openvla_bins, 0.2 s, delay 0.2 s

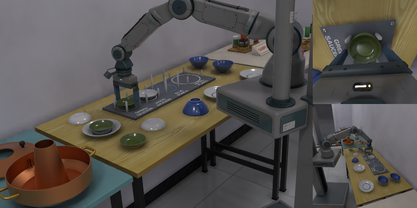R -129 -15 1734, 7 92 38, -74 -21 64, 110. Base. Camera 679, -8 -92 -38

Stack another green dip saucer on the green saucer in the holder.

125 111 118 128 128 128 254 128 128 128
